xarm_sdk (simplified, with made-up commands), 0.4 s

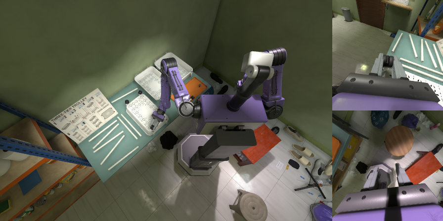R 409 -250 164, 18 0 -98, 0 -100 0, 44. L 70 478 145, -78 48 -40, 52 85 1, 26. Base. Camera -324 342 1259, 44 2 -90, 1 -100 -2
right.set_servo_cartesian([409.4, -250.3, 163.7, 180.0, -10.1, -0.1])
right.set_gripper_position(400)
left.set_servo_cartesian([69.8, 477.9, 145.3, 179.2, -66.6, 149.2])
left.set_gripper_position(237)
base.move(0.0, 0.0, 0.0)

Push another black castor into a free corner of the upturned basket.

right.set_servo_cartesian([409.5, -250.3, 163.7, 180.0, -10.1, -0.1])
left.set_servo_cartesian([66.1, 475.5, 134.1, 179.4, -66.5, 149.1])
left.set_gripper_position(1)
